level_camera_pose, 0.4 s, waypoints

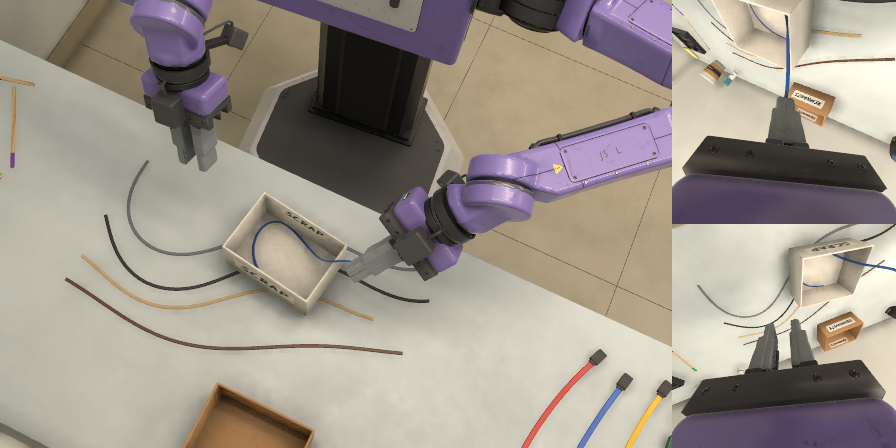R -130 998 481, 7 92 -39, 86 -25 -44, 20. L 78 1017 338, -72 65 -25, 61 41 -68, 0. Camera 1979, 4 93 36, 100 -5 0
R467750370507592461586475456020 L519754335428565475561541432000

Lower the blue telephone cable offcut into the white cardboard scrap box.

R465748374506592461586475455020 L520754334
